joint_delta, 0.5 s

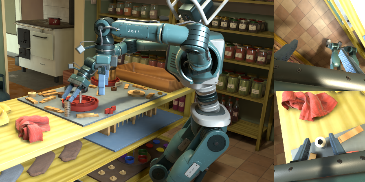R joints 84 20 -100 74 -104 36 18, 628 12 905, 47 48 -74, 70 -71 -1, 50. L joints -20 117 26 96 115 -91 17, 410 430 1100, 0 0 -100, 0 -100 0, 110. Torso joints 389. Base. Camera 286 1582 1446, 0 -96 -29, -100 -2 6

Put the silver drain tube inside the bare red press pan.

R481493492489476486513500 B500500500
